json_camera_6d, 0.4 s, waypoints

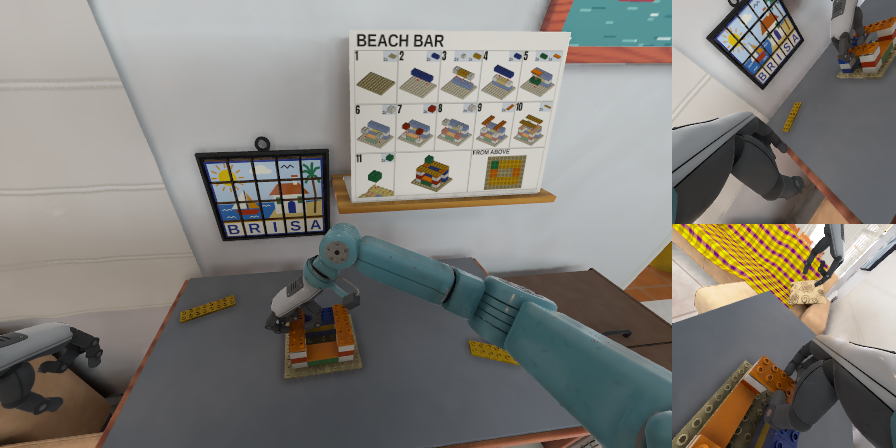R -81 223 513, 6 85 52, -99 12 -9, 16, tips 17 25 106, 17 68 107, 6 45 65. L -388 231 364, 0 83 56, -15 56 -82, 26, tips 15 -18 124, 15 -75 125, 7 -44 74. Base. Head -16 34. Camera 548, 0 -83 -56
{"right": {"position": [-0.081, 0.223, 0.513], "rotation": [0.141, 0.511, -0.848, -0.988, 0.122, -0.091], "gripper": 0.016, "thumb": [0.017, 0.025, 0.106], "index": [0.017, 0.068, 0.107], "middle": [0.006, 0.045, 0.065]}, "left": {"position": [-0.388, 0.231, 0.364], "rotation": [0.989, 0.081, -0.127, -0.150, 0.555, -0.818], "gripper": 0.026, "thumb": [0.015, -0.018, 0.124], "index": [0.015, -0.075, 0.125], "middle": [0.007, -0.044, 0.074]}, "base": [0.000, 0.000, 0.000], "head": [-0.280, 0.592]}

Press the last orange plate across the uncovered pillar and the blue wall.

{"right": {"position": [-0.081, 0.217, 0.510], "rotation": [0.141, 0.517, -0.844, -0.988, 0.121, -0.091], "gripper": 0.019, "thumb": [0.017, 0.023, 0.107], "index": [0.017, 0.070, 0.108], "middle": [0.006, 0.045, 0.065]}, "left": {"position": [-0.388, 0.231, 0.364], "rotation": [0.989, 0.081, -0.127, -0.150, 0.555, -0.818], "gripper": 0.026, "thumb": [0.015, -0.018, 0.124], "index": [0.015, -0.075, 0.125], "middle": [0.007, -0.044, 0.074]}, "base": [0.000, 0.000, 0.000], "head": [-0.278, 0.592]}
